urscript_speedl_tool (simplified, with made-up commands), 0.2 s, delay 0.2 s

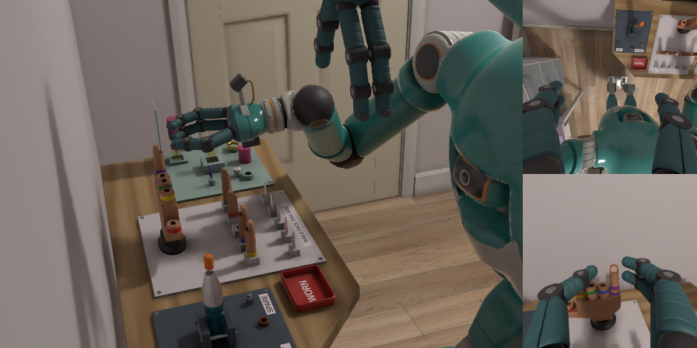R -164 506 1045, -98 11 -17, -17 1 98, 34, tips 0 -26 146, 12 25 147, -12 25 147. L 76 276 697, 0 100 0, -25 0 97, 126, tips 0 75 145, 12 -74 147, -12 -74 147. Base. Camera 1484, -3 49 87, 100 5 0

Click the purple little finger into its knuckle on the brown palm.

right: speedl(in_tool([0.018, 0.002, 0.001, 0.41, -0.61, -0.11]), a=5)
right: rq_move(186)
right: set_thumb([0.000, 0.000, 0.000])
right: set_index([0.000, 0.000, 0.000])
right: set_middle([0.000, 0.000, 0.000])
left: speedl(in_tool([0.000, 0.000, 0.000, 0.00, 0.00, 0.00]), a=5)
left: rq_move(0)
left: set_thumb([0.000, 0.000, 0.000])
left: set_index([0.000, 0.000, 0.000])
left: set_middle([0.000, 0.000, 0.000])
set_base([0.000, 0.000, 0.00])
